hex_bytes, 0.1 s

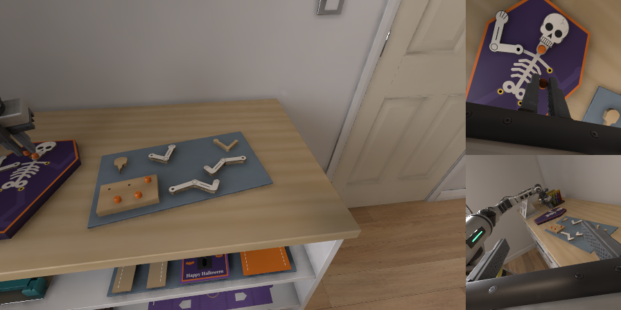R 301 88 201, -97 7 24, 25 11 96, 110. L -483 315 415, -15 94 30, 88 -1 48, 13. Camera 401, 0 63 78, 100 0 0

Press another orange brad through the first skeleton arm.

80080080080080080000088776585D8338047A1FF0
